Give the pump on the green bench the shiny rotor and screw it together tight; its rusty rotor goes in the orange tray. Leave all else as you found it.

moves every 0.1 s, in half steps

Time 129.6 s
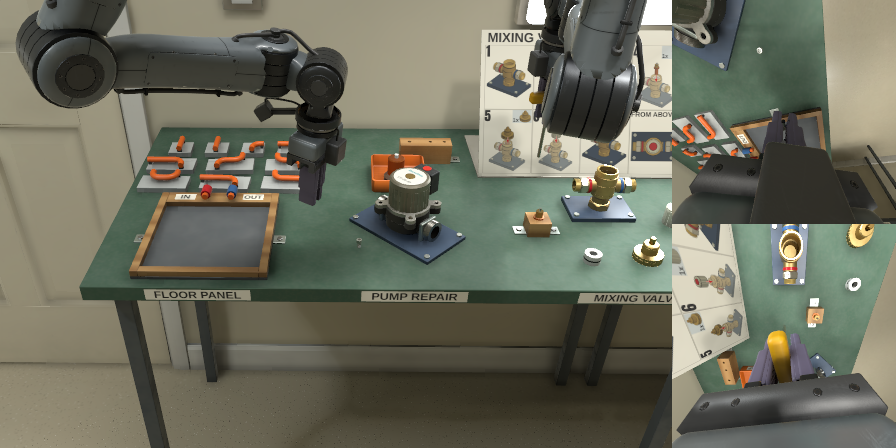C535 R595630519500600500516500401021e575581432 L491646481489599506455500411008e420571439

L567468523
L583486527
L597498530
L605500532
L611500535
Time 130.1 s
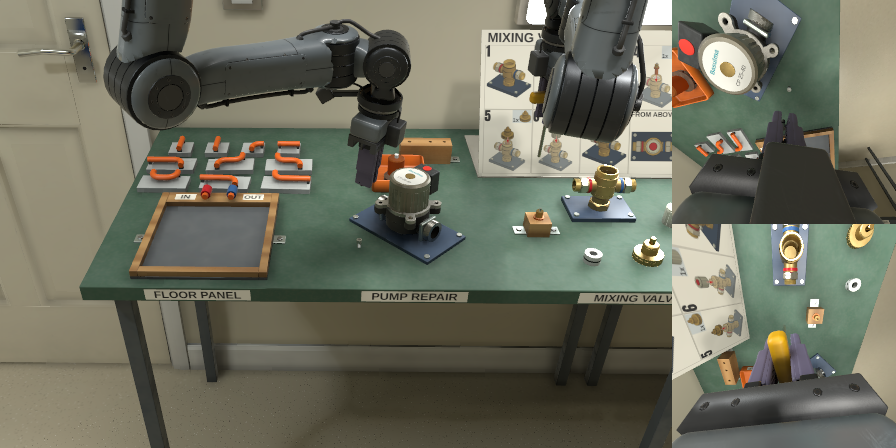C535 R595630520500600500516500401021e575581432 L516644489489599506455500411008e443581443

L611500535
L609498534
L602498530
L586500526
L566500520
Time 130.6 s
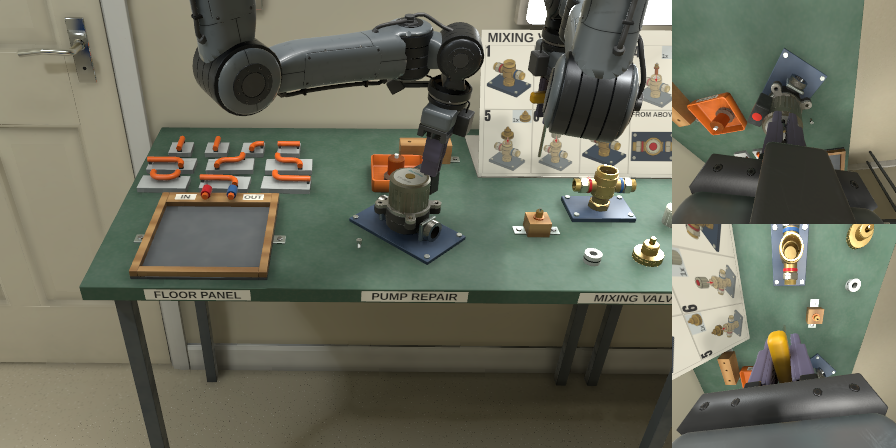C535 R595630520500600500516500401021e575581432 L543643497488599506455500411008e467583458

L542500514
L522500505
L508500502
hold
hold
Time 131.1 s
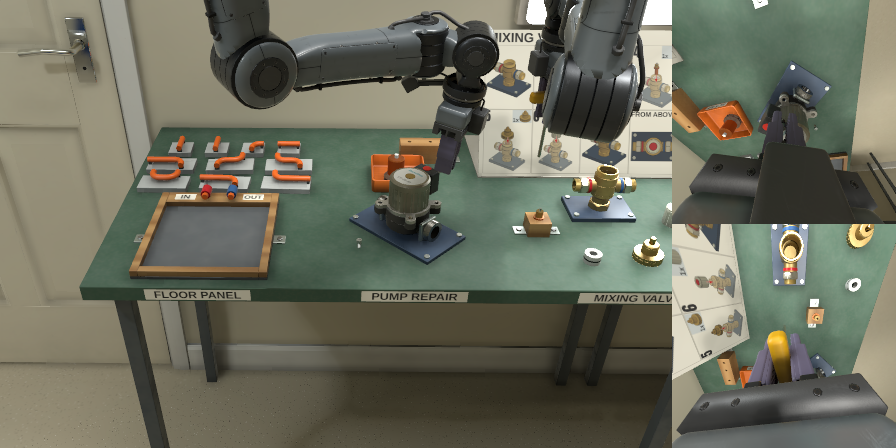C535 R595630520500600500516500401021e575581432 L547643499489599506455500411008e473582462

L499518502
L499540502
L499552502
L500552500
L500544500
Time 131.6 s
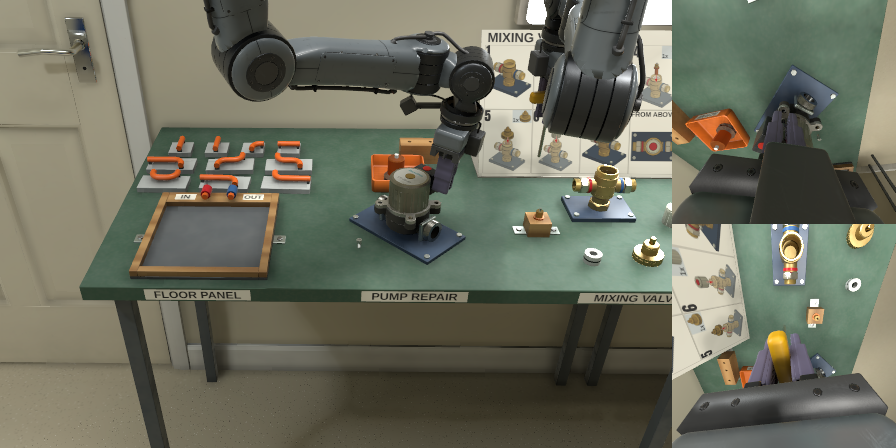C535 R595630520500600500516500401021e575581432 L547655499489599506455500411008e472581467

L500536500
L500526500
L500516500
hold
L500502500
hold
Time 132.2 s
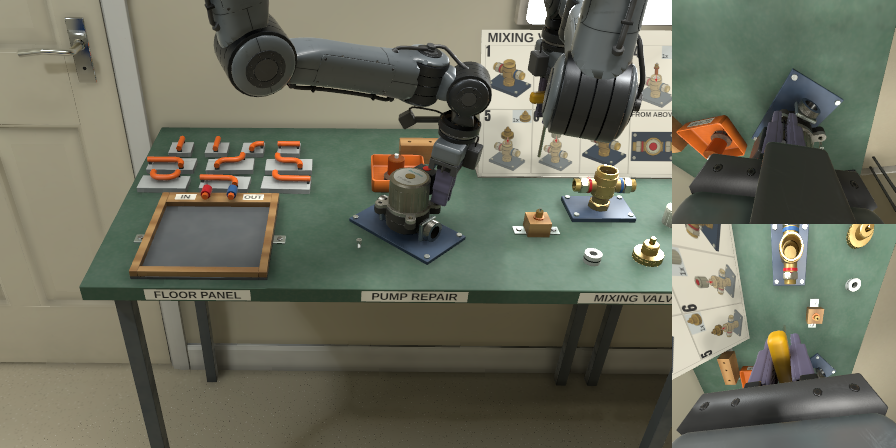C535 R595630520500600500516500401021e575581432 L547660499489599506455500411008e472581470

L500500500
hold
L502504501
L500508500
L500508500
L502506501
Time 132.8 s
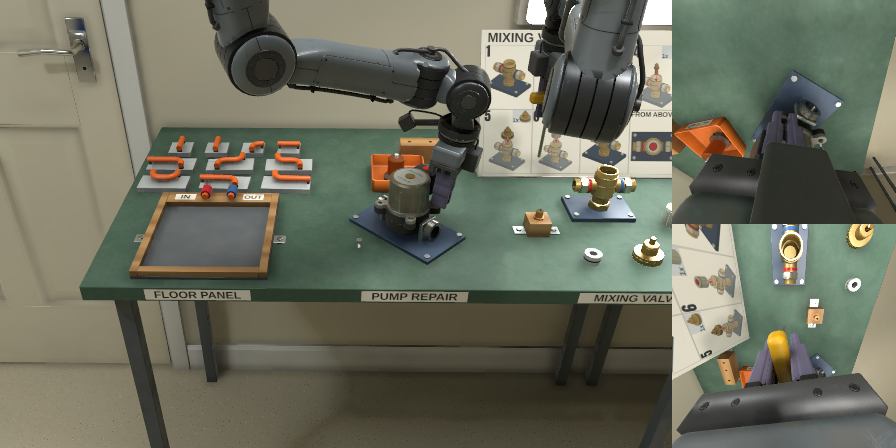C535 R595630519500600500516500401021e575581432 L547661499489599506455500411009e473581470

hold
hold
L502504501500500500510
L502504501500500500508
hold
hold
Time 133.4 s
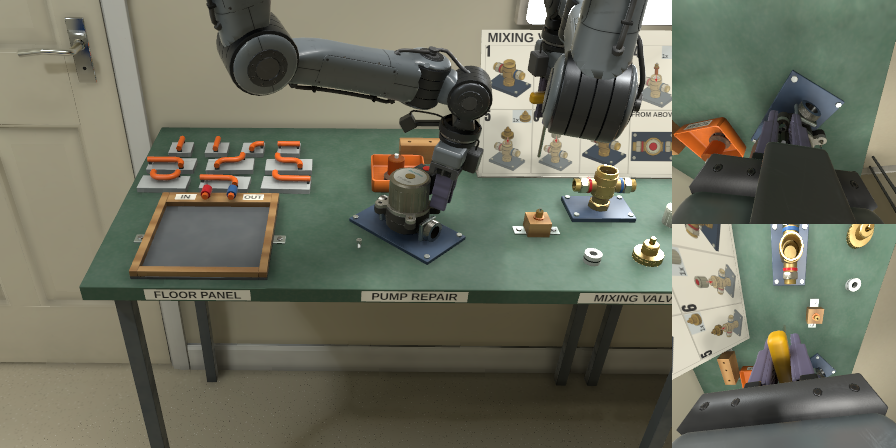C535 R595630520500600500516500401021e575581432 L547662499488599506455500411018e473581470

L498496499
L499480502
L500462500
L501444498
L498434499
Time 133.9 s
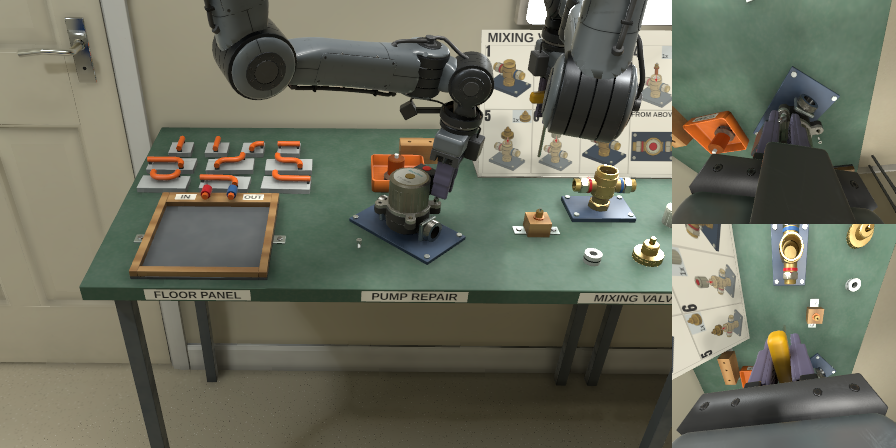C535 R595630520500600500516500401021e575581432 L547654499489599506455500411017e472581467

L492440498500498500500
L484456496499494497500
L467476489499488497500
L448492483500480496500
L425502475499472493500
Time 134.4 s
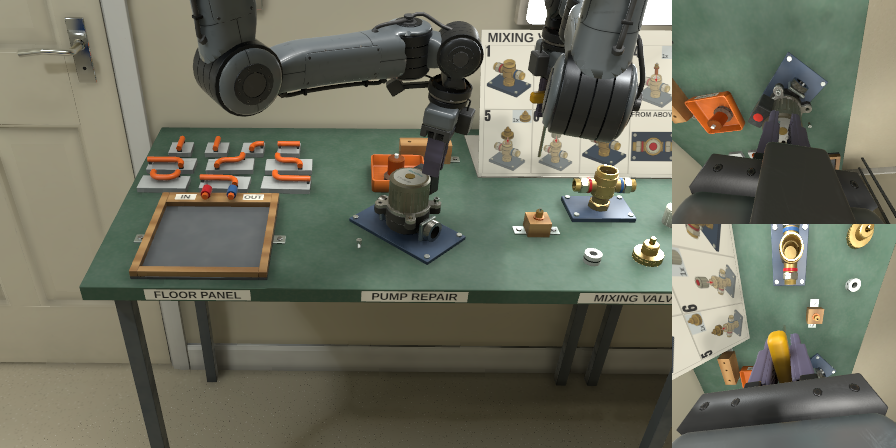C535 R595630520500600500516500401021e575581432 L540644497491600505463501407017e466583456

L407504470498466492500
L399504468498464492500
L404506468498464492500
L419512474499466493500
L436520479498468495500
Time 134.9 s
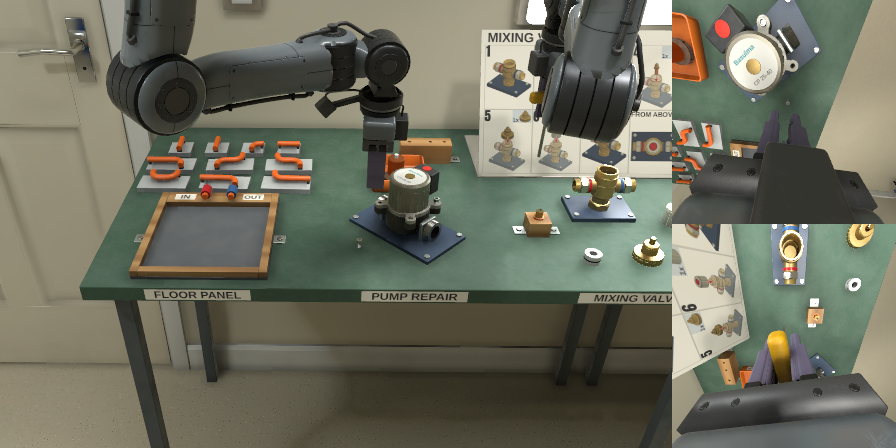C535 R595630519500600500516500401021e575581432 L515645488498600501496501400017e444580438

L458540486499470497500
L478554490498472499500
L489550499500478500500
L498538499500486500500
L498520499500494500500
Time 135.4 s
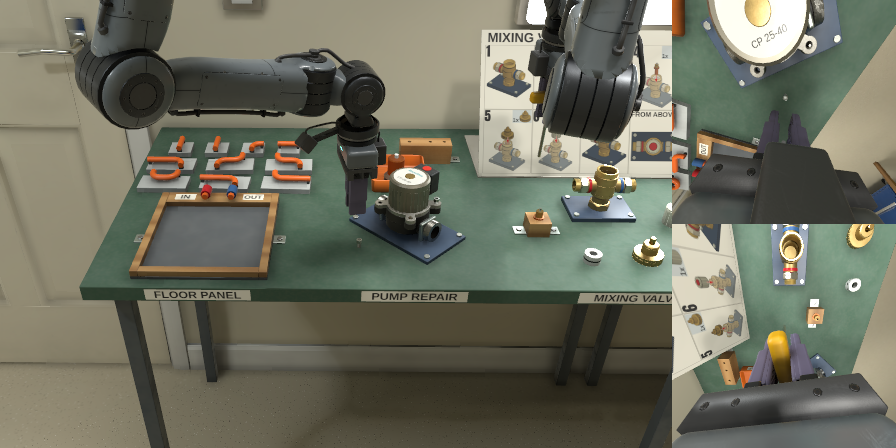C535 R595630520500600500516500401021e575581432 L508657486499600500518500402017e436578439

L501506498
hold
hold
L502514501500500500511
L502530501
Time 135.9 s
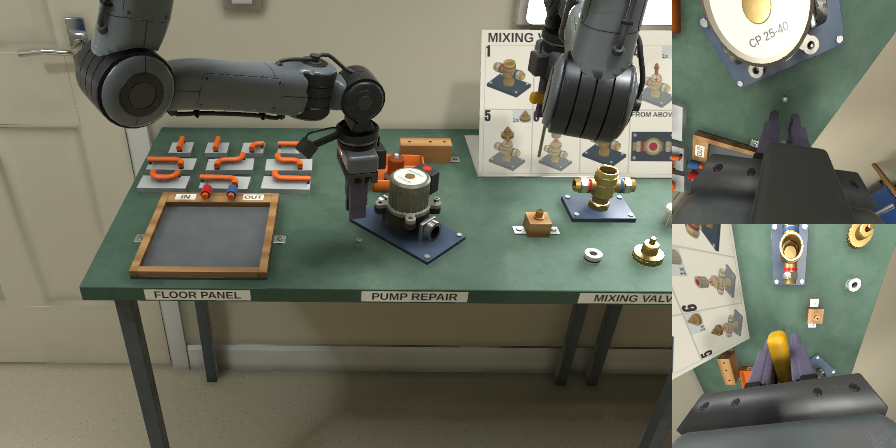C535 R595630520500600500516500401021e575581432 L509659486500600500519500402017e436579440

L499540502
L499544502
L500546500
L500544500
L501534498e502502522
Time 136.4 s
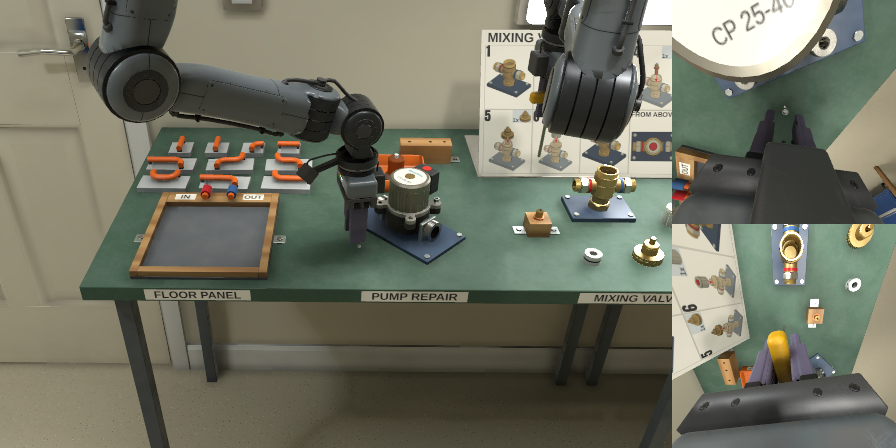C535 R595630520500600500516500401021e575581432 L509671486500600500519500402028e437579446

L501524498
L499512502
hold
hold
hold
L500500500500500500472
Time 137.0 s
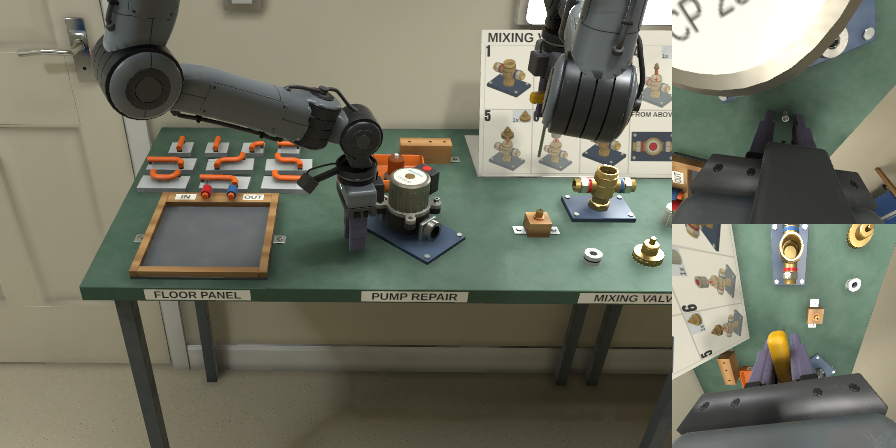C535 R595630520500600500516500401021e575581432 L509674486500600500519500402028e437580448

hold
hold
hold
hold
hold
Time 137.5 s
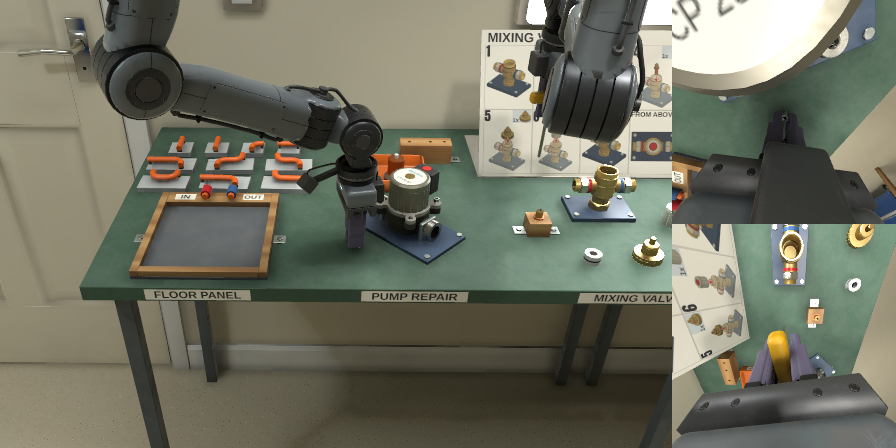C535 R595630520500600500516500401021e575581432 L508674486500600500519500402008e437580448

L500490500
L501472498
L501450498
L502432501
L506428510
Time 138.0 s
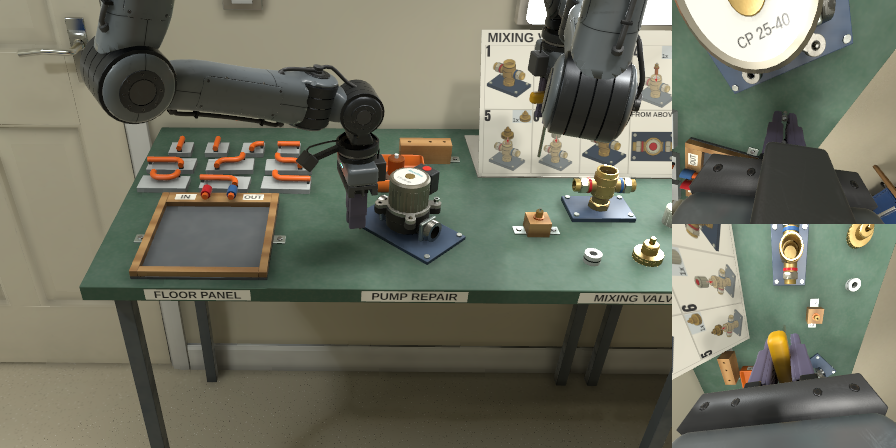C535 R595630520500600500516500401021e575581432 L509662486500600500519500402008e436579444

L516434525
L529450539
L539472551
L536490551
L528498540
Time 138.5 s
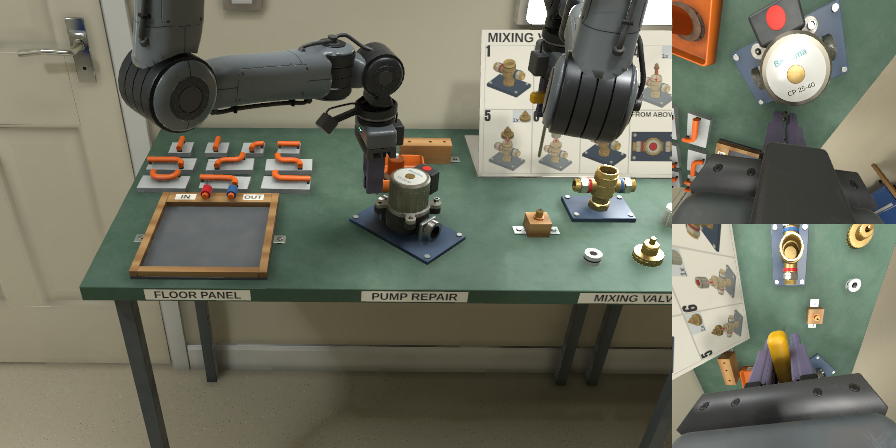C535 R595630520500600500516500401021e575581432 L517653498500600500519500402008e448582443

L517500523
hold
hold
hold
hold
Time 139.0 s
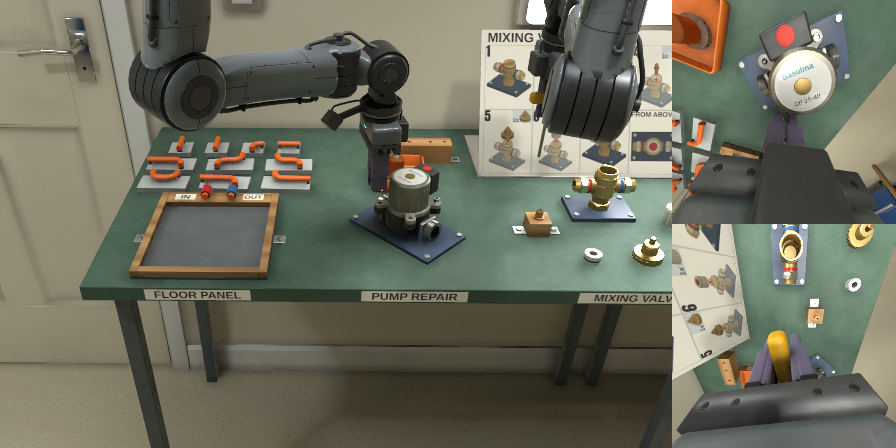C535 R595630520500600500516500401021e575581432 L519653500500600500519500402008e450582445

L499514502
L499528502
L499528502
L500520500
L499516497
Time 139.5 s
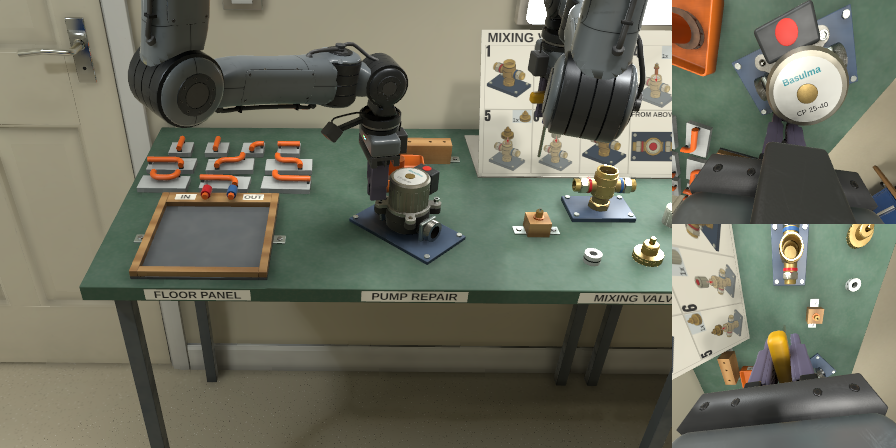C535 R595630520500600500516500401021e575581432 L518658500500600500519500402008e449582448

L500512500
hold
L500502500
hold
hold
L500504500
